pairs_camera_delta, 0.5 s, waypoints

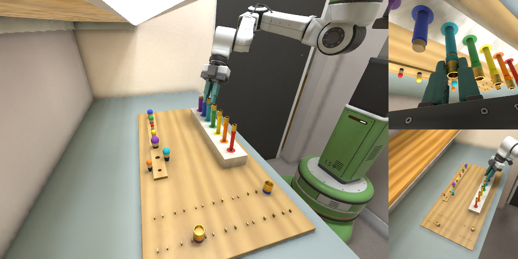R 57 -114 657, -23 97 10, 88 25 -41, 18. Camera 1293, 1 -86 -51

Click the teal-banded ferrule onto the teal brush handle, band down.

position x=+0 y=+13 z=+8 grip=-18
